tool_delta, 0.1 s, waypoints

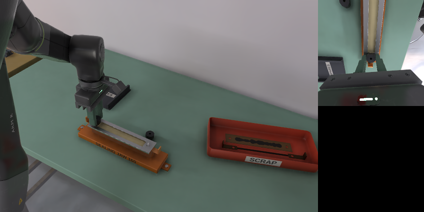R -153 588 635, 0 100 0, -35 0 -94, 26. Camera 666, 4 64 77, 100 -6 0

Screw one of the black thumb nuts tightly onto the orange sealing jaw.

R500500500500500554490
